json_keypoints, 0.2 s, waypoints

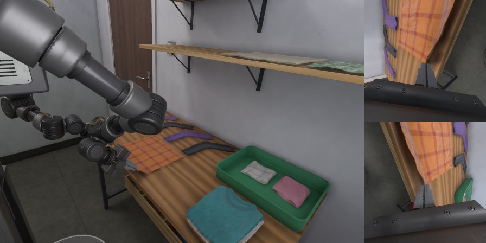R 360 -86 57, 71 8 -70, 69 9 71, 2. L 336 166 54, 71 9 -70, -69 -9 -72, 2. Base. Camera 138 -744 585, 53 74 -41, 83 -56 5
{"right": {"points": [275.4, -95.7, 141.0, 352.9, -86.5, 49.2, 368.0, -84.6, 64.8]}, "left": {"points": [251.2, 155.2, 137.7, 328.9, 165.1, 46.2, 344.0, 167.2, 61.8]}, "base": [0.0, 0.0, 0.000]}

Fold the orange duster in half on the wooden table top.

{"right": {"points": [355.9, -86.0, 189.0, 415.0, -78.9, 84.4, 431.4, -76.9, 95.7]}, "left": {"points": [330.6, 164.6, 186.4, 389.2, 172.0, 81.5, 405.6, 174.2, 92.8]}, "base": [0.0, 0.0, -0.001]}
